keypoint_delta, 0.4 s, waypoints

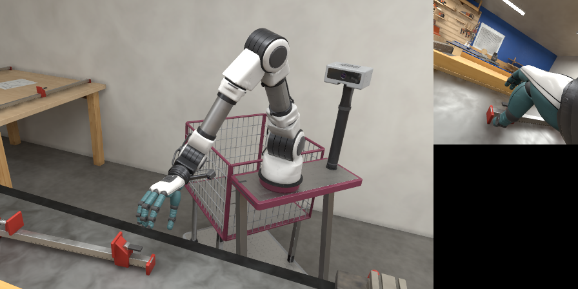R -116 557 720, -14 80 -58, -46 -57 -68, 80, tips 15 -1 124, 21 94 125, 3 94 126, -13 96 121. Camera 667, 2 41 91, 100 -6 0

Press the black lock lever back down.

R509460543504502504499498498t500500500i500500500m500500500r500500500
